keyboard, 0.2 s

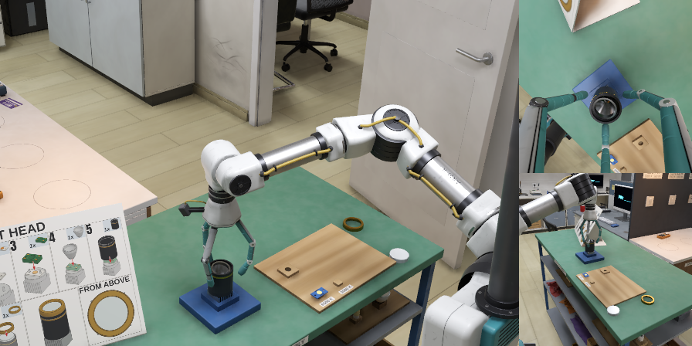R -43 1062 1348, 0 100 0, 44 0 90, 79, tips 0 -46 200, 40 23 200, -39 23 200. Base. Camera 1170, 2 51 86, 100 -4 0

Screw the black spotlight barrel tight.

> a1 r8 w1 z29 thumb 0 -11 0 index 10 6 0 middle -10 5 0
